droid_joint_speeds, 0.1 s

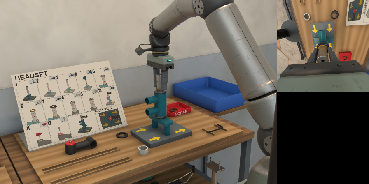R joints -16 29 -27 86 13 69 78, 589 -27 221, -1 0 -100, 100 -1 -1, 36. Torso joints 475. Camera -395 664 581, 82 -49 -30, -52 -85 -3

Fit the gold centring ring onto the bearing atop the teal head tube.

[0.00, 0.00, 0.00, 0.00, 0.00, 0.00, 0.00, 0.76, 0.000]
